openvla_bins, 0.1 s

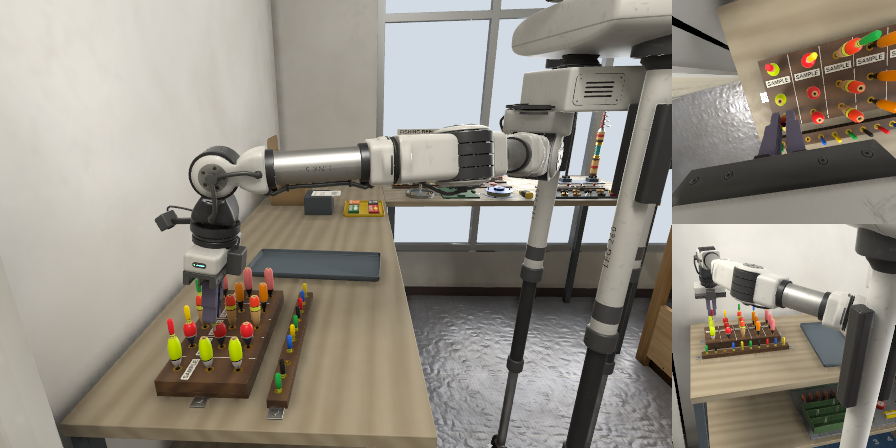R -195 137 604, -14 93 33, 7 -32 95, 8. Base. Camera 457, -2 -95 -32

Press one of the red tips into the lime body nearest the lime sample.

126 129 128 128 128 128 0 128 128 128
